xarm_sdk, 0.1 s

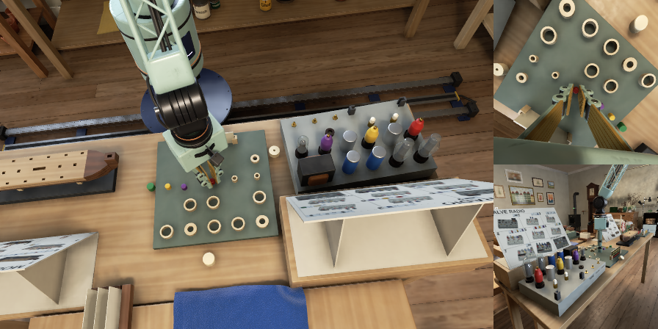R 699 -299 43, 0 0 -100, -14 -99 0, 14. Base. Camera 1109 -458 880, -39 27 -88, 68 73 -8
arm.set_servo_cartesian([698.7, -298.7, 42.7, 179.9, 0.0, -7.9])
arm.set_gripper_position(70)
base.move(0.0, 0.0, 0.0)

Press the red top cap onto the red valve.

arm.set_servo_cartesian([701.1, -296.9, 65.7, 179.9, 0.0, -7.9])
arm.set_gripper_position(0)
base.move(0.1, -0.1, 0.0)
